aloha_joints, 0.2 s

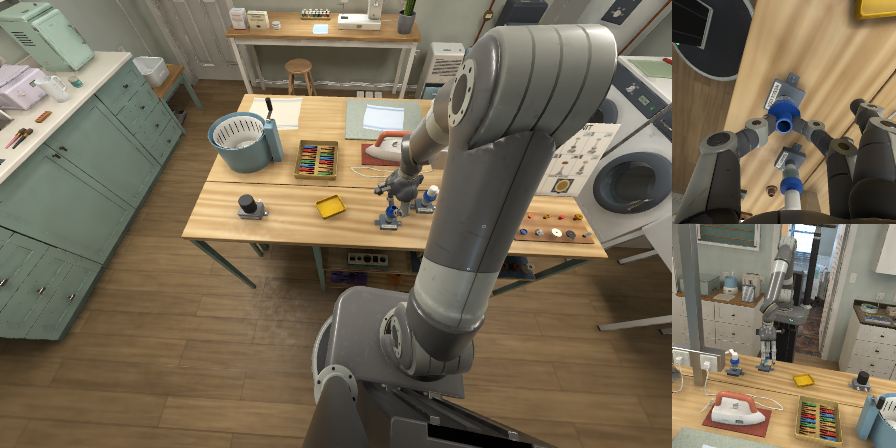R joints -10 24 -8 121 -4 42 -40, 509 24 119, 0 1 -100, 89 45 0, 16, tips 0 -21 175, 30 95 176, 0 19 177, -30 95 177. Torso joints 847. Base. Camera 5 166 819, 49 8 -87, 16 -99 0
[-0.180, 0.412, -0.148, 2.112, -0.078, 0.728, -0.704, 0.10, 0.000, -0.021, 0.175, 0.030, 0.095, 0.176, 0.000, 0.019, 0.177, -0.030, 0.095, 0.177, 0.847, 0.000, 0.000, 0.000]

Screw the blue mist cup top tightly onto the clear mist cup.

[-0.283, 0.424, -0.258, 2.110, -0.013, 0.730, -0.301, 0.01, 0.000, 0.012, 0.158, 0.030, 0.095, 0.176, 0.000, -0.030, 0.146, -0.030, 0.095, 0.176, 0.847, 0.000, 0.000, 0.000]
